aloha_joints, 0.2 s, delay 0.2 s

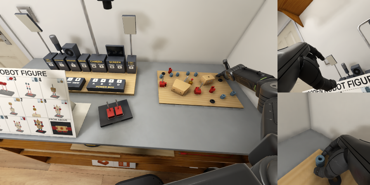R joints 78 62 -108 40 68 -23 104, 598 -693 856, 61 6 -79, 11 -99 0, 19, tips 13 17 105, 13 61 105, 5 37 63, -8 33 55, -18 33 50. L joints 141 110 -115 137 48 -39 55, 461 361 1176, 78 -19 -60, -62 -13 -77, 36, tips 13 -6 104, 13 -73 105, 5 -37 62, -8 -34 55, -18 -33 50. Torso joints 677. Base. Head -12 48. Camera 130 -17 1345, 65 -14 -74, -21 -98 0
[2.458, 1.916, -2.009, 2.389, 0.838, -0.681, 0.952, 0.45, 0.013, -0.006, 0.104, 0.013, -0.073, 0.105, 0.005, -0.037, 0.062, -0.008, -0.034, 0.055, -0.018, -0.033, 0.050, 1.353, 1.078, -1.885, 0.689, 1.189, -0.404, 1.813, 0.23, 0.013, 0.017, 0.105, 0.013, 0.061, 0.105, 0.005, 0.037, 0.063, -0.008, 0.033, 0.055, -0.018, 0.033, 0.050, 0.677, 0.000, 0.000, 0.000, -0.217, 0.837]

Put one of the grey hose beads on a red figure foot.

[2.458, 1.916, -2.009, 2.389, 0.838, -0.681, 0.952, 0.45, 0.013, -0.006, 0.104, 0.013, -0.072, 0.105, 0.005, -0.037, 0.063, -0.008, -0.034, 0.054, -0.018, -0.033, 0.050, 1.353, 1.077, -1.886, 0.690, 1.186, -0.404, 1.816, 0.12, 0.013, 0.025, 0.105, 0.013, 0.057, 0.105, 0.005, 0.037, 0.063, -0.008, 0.033, 0.055, -0.018, 0.033, 0.049, 0.677, 0.000, 0.000, 0.000, -0.217, 0.837]
